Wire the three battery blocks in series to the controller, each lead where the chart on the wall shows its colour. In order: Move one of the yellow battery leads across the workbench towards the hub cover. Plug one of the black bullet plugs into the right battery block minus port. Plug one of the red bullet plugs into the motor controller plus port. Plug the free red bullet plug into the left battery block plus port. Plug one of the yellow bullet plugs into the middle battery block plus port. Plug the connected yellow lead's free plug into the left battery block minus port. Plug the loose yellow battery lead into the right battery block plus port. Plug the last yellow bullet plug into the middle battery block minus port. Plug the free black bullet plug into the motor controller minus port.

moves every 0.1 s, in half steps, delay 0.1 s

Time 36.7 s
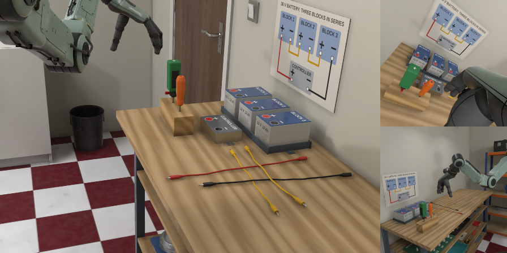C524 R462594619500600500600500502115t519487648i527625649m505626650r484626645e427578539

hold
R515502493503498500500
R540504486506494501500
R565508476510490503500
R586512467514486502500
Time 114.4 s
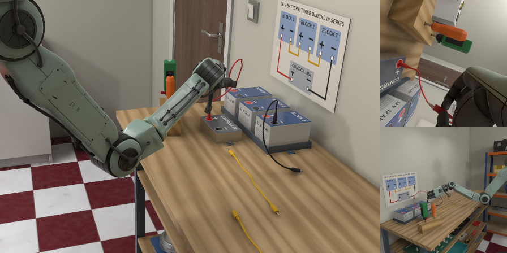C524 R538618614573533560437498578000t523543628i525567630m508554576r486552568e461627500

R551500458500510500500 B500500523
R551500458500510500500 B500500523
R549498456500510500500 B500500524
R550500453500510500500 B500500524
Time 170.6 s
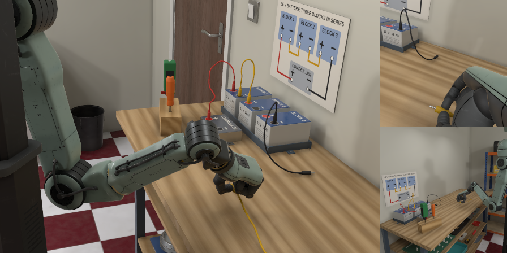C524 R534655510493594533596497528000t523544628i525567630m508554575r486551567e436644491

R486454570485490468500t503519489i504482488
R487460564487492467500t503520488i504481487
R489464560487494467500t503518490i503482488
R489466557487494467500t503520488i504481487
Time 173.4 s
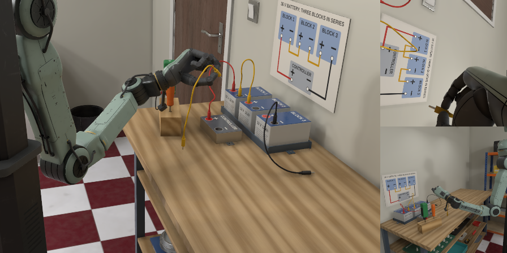C524 R529604595593496463527437573000t523543628i526567630m508554575r486552567e427643516

R578542535475498523500t502514493i502488493m500500501
R573546521478496530500t502516492i502486492
R564546513480494533500t502518490i502484490
R559544510482492532500t503520488i500482488
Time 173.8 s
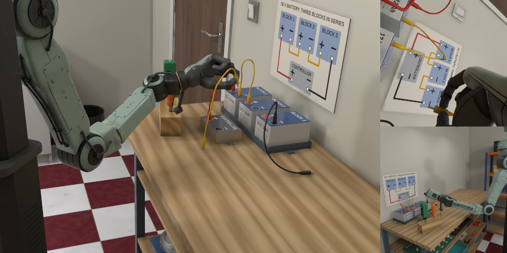C524 R546613603593503463535458584000t523543629i530566630m508554576r486552567e435639526

R555542508482494532500t504521487i500481487
R555542508482494535500t505523486i503479486
R555542508482494535500i505479487
R557540508482494532500
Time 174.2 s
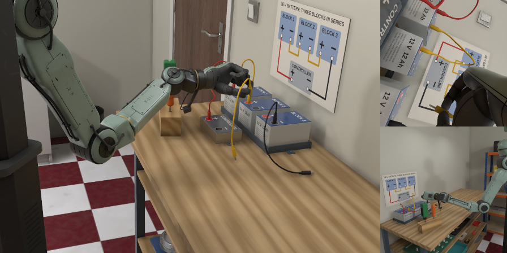C524 R558623605591520464540480590000t523544628i525567630m508555576r486552567e443636531

R562538507484496531500
R556532507489496521500
R542522505496498511500
R522512503
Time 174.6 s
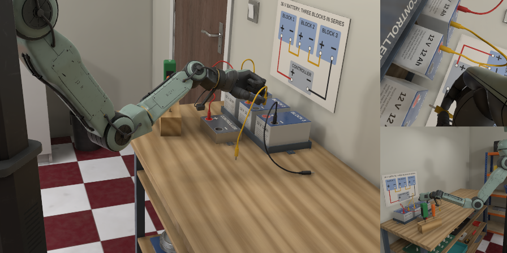C524 R570631607587532463540498592000t523544628i525566631m508555576r486552567e453629537

hold
Rt504521488i504481487
Rt503517491i503484490m500500498r500500499
Rt503513494i503488493r500500498
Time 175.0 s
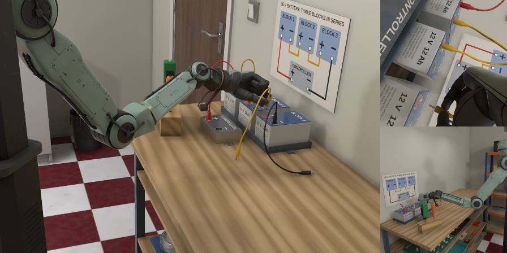C524 R572632607587533463540498592000t523544628i525567631m508555576r486552567e455628538

R500506500499498498500t502511495i501490494r500500499
R497516500496498495500i500489493m500500501
R497520500495500494500r500500501
R497520500493500495500
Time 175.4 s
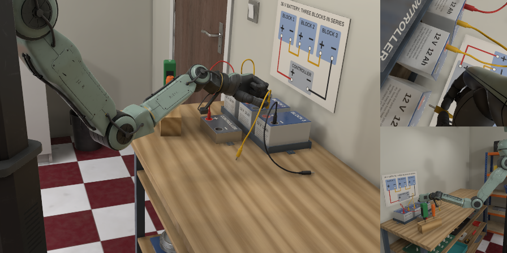C524 R572634607588530463539498592000t523544629i525567631m508554575r486552566e455629537

R497518500495500497500
R499514498
R502508499
R503508500t502512494
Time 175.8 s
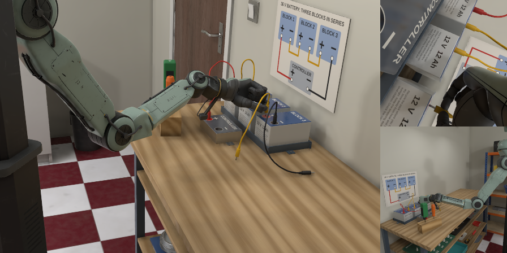C524 R572637607589527462539500592000t523544629i526567631m508555575r486552567e454629537

R503508500500500500500t503514493i502486491r500499501
R503510500t503516491i502484489
Rt504519490i504482488
Rt504521488i504480486
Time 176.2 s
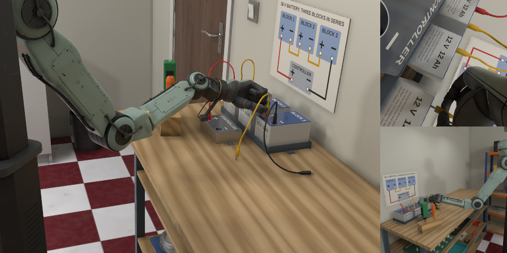C524 R572638607589527462539500592000t523544629i525567631m508555575r486552567e454629537

Rt504523487i504478485
hold
hold
Ri505478484
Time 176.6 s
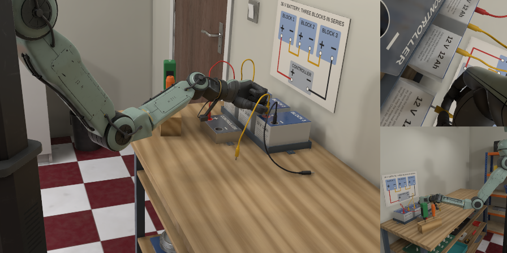C524 R572638607589527462539500592000t523544629i525567631m508555575r486551568e454629537

R500504500501500494500
R497506500500500487500
R496508501500500487500
R497514500
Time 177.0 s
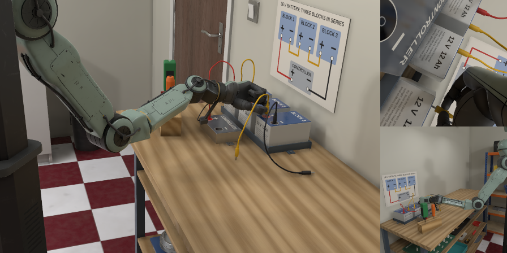C524 R572639607590522463539497592000t522544629i524567631m508555575r486551568e453630536

R499520498
R500522497
R500526497
R500530497
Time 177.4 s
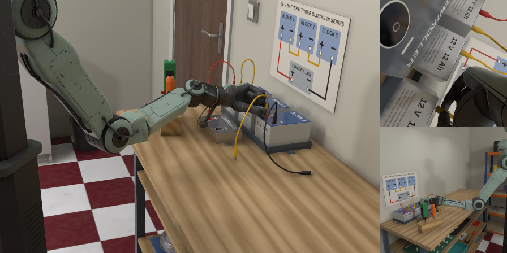C524 R571640607591520463539496592000t521545628i524567631m508555575r486551568e452631536

R500532497
R499530496t505521487i505478485
R498520497
R499514498
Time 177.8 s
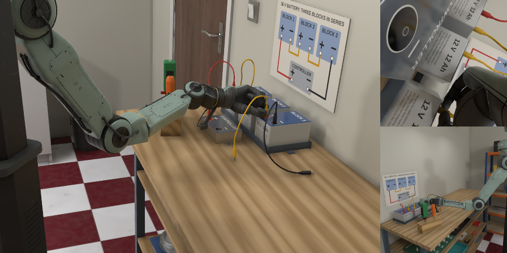C524 R571641607591520463539496592000t521545628i524567632m508555575r486551568e452631536

R500508500
R500500500
R500496500
hold
